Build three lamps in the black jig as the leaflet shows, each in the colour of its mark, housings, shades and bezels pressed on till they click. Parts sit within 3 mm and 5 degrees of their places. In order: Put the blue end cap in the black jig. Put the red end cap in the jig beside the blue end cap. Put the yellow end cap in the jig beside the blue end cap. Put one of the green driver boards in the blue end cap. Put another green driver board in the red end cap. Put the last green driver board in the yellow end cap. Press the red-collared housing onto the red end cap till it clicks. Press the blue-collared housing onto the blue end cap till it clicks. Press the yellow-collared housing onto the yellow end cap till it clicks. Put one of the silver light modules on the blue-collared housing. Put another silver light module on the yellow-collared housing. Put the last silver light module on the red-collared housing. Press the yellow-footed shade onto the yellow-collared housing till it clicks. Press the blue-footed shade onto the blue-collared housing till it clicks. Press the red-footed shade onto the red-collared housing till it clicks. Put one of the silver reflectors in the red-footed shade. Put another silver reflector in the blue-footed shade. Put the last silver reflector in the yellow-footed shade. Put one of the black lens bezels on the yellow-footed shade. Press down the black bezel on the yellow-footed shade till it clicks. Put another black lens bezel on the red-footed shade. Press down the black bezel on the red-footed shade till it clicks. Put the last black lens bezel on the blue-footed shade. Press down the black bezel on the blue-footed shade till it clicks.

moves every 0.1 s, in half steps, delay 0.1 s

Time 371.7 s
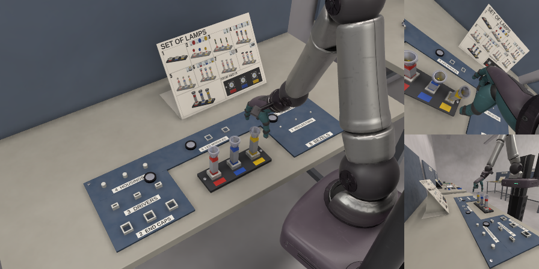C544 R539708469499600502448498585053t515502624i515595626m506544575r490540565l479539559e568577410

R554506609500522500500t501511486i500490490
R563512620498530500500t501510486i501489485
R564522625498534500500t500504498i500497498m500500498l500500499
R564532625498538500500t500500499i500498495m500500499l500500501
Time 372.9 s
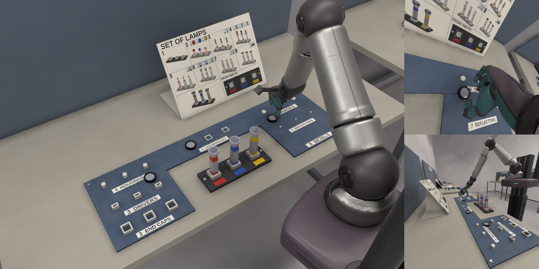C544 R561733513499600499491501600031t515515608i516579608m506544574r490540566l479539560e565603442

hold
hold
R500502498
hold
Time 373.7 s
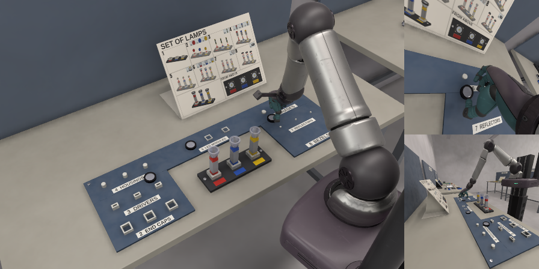C544 R561738513500600500493500600031t515515607i516579608m506544574r490540566l479539560e561608444

R502544500t501503499i501495500e481540517
R500532500t501504499e484530511
Rt501504499e488522508
R500508498t501505500i501495500
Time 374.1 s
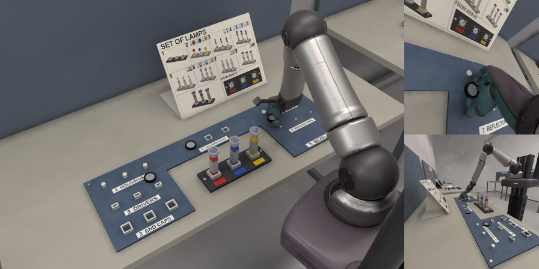C544 R561744513500600500493500600027t516517607i516575608m506544574r490540566l479539560e558614447

R501506496i500495500
Rt500501500i500498500
Rt500501499i500497499m500500499l500500499
Rt500505498i501494498m500500497r500500497l501500497
Rt500508498i501491497
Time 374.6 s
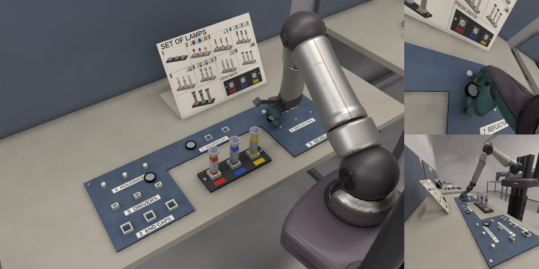C544 R561745514499600501493499600023t516520606i517572607m506544574r490540566l479539560e558615447

Ri501492498m500500497r500500497
Rt501509498i502490498m500500497r500500497l501500497
Rm500500497
Rm500500497r500500497
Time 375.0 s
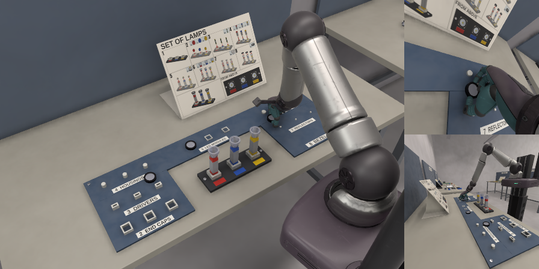C544 R561745514500600501493499600022t516521606i517572607m506544570r490540562l479539557e558615447

R501502496m500500497r500500497l500500498
R501488496
R499470492i501490497m500500497r500501497l500500498
R495438483
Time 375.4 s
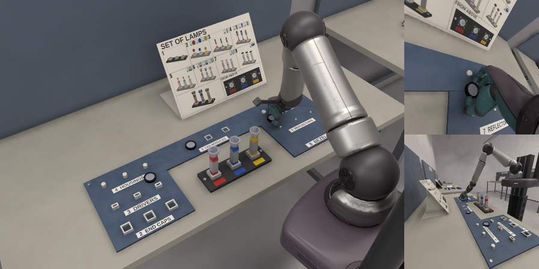C544 R561745514500600500493499600022t517521606i517572607m506544567r491540559l479539554e558615447

R487412469m501500497l500501499
R476398451
R469396434m500501498r499501499l500501499
R461402418
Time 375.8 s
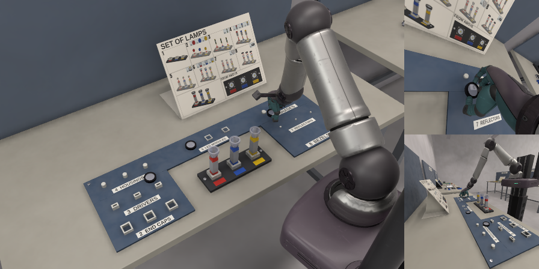C544 R559733510500600501493499600022t517521607i517572608m507544564r491541557l479540552e558604441

R457410407
R453422397r500502499l500501499
R449430392500500502500
R446440387
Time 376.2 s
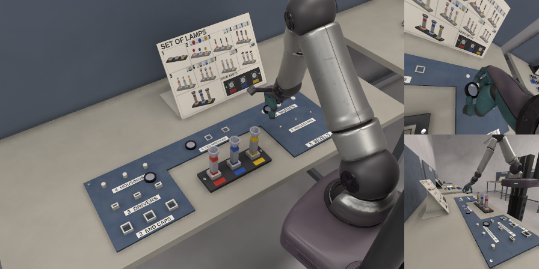C544 R554720499500600501493499600023t517521607i517572608m506545563r490542556l479540552e554591425

R447448385
R447464385
R450480390
R459502410
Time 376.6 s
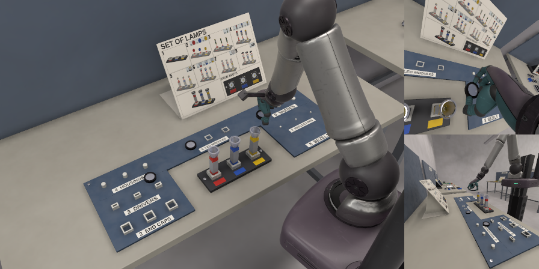C544 R545711481499600501493499600023t517521607i517572608m506545563r490543556l478541551e547583406

R472518436
R486520465
hold
hold
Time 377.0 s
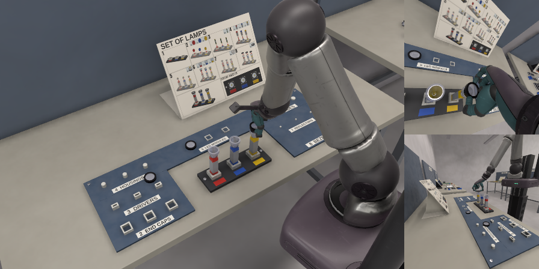C544 R538711467499600501493499600023t517521607i517572608m506545563r490543556l478541551e540583396

hold
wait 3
R502502500
hold
R502506500
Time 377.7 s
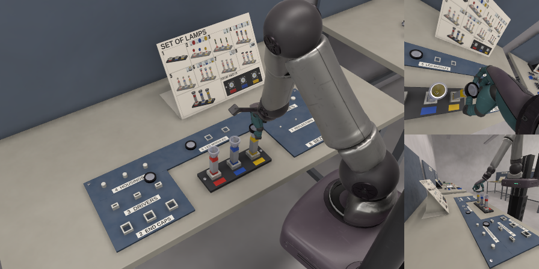C544 R538712466499600501493499600023t517521607i517572608m506545563r490543556l478541551e539584396

R502506498
R502508498
hold
hold
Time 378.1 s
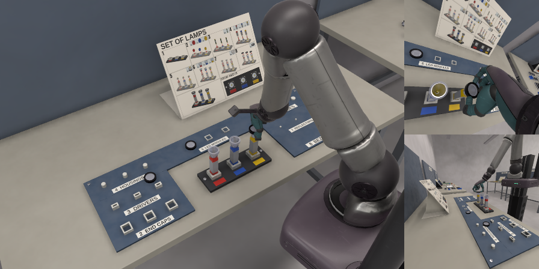C544 R538713466499600501493499600023t517521607i517572608m506545563r490543556l478541551e538584397

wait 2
Rt500505499i501495499
Rt499500500i500499500
Rt500498500i500502500
Rt498496500i499504500
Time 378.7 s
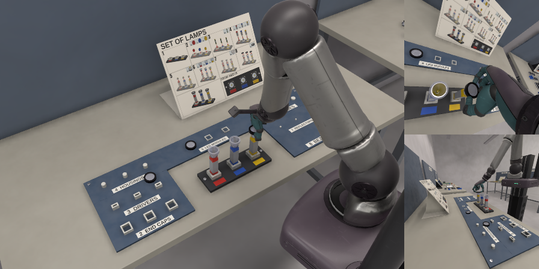C544 R538714466499600501493499600023t517521607i517572608m506545563r490543556l478541551e538585397

Rt498495501i499504500
Rt500496501
Rt501499500i500502500m500499505r500498504l500500503
Rm500499506l500499503
